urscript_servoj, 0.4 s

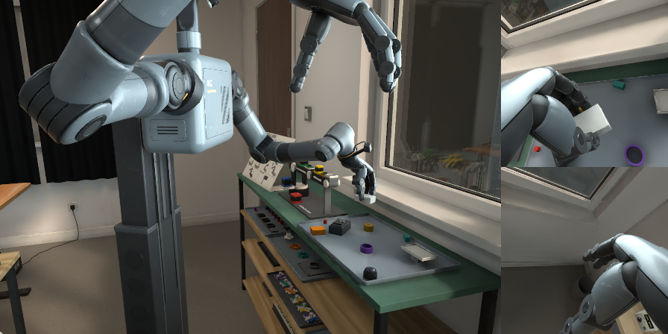R joints 0 81 40 103 -102 95 -165, 456 -441 523, 0 0 -100, 98 -18 0, 96, tips 17 -13 122, 29 106 123, 6 107 125, -18 107 121. L joints 14 35 -34 113 4 -99 103, 536 229 174, 10 -18 -98, -50 -86 11, 29, tips 16 -24 123, 26 -69 125, 6 -69 124, -13 -41 57. Torso joints 806. Base. Camera 465 -928 515, -25 94 -21, 97 26 -2
servoj([-0.0076, 1.4168, 0.7054, 1.7937, -1.7817, 1.6594, -2.8833]) # right
rq_move(0) # right
set_thumb([0.017, -0.013, 0.122]) # right
set_index([0.029, 0.106, 0.123]) # right
set_middle([0.006, 0.107, 0.125]) # right
set_ring([-0.018, 0.107, 0.121]) # right
servoj([0.2420, 0.6086, -0.5955, 1.9711, 0.0779, -1.7294, 1.7977]) # left
rq_move(179) # left
set_thumb([0.016, -0.024, 0.123]) # left
set_index([0.026, -0.069, 0.125]) # left
set_middle([0.006, -0.069, 0.124]) # left
set_ring([-0.013, -0.041, 0.057]) # left
set_torso([0.806])
set_base([0.000, 0.000, 0.0000])

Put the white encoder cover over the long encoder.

servoj([-0.0072, 1.4177, 0.7062, 1.7936, -1.7818, 1.6601, -2.8835]) # right
servoj([-0.0696, 0.8504, -0.3038, 2.2082, 0.2453, -1.5630, 1.5810]) # left
rq_move(218) # left
set_thumb([0.021, -0.058, 0.111]) # left
set_index([0.024, -0.050, 0.119]) # left
set_middle([0.006, -0.052, 0.117]) # left
set_ring([-0.013, -0.042, 0.057]) # left
